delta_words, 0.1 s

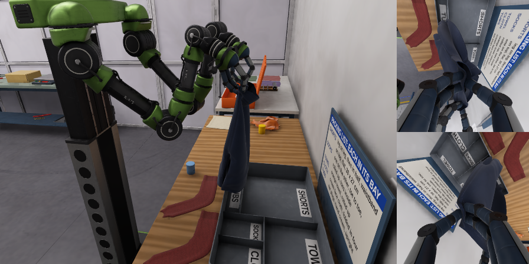R 138 256 898, 44 90 -3, -65 34 68, 0, tips 0 -8 146, 12 10 147, -12 6 146. L 167 256 1012, 15 90 -42, 94 -26 -22, 0, tips 0 11 144, 12 -7 145, -12 -4 146. Base. Camera 849, -2 42 91, 100 5 0

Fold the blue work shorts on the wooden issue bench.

R right 0 tipaway 0t500526485i500480490m500480489 L up 1 tipaway 0t500479489i500516493m500518490 B500500500
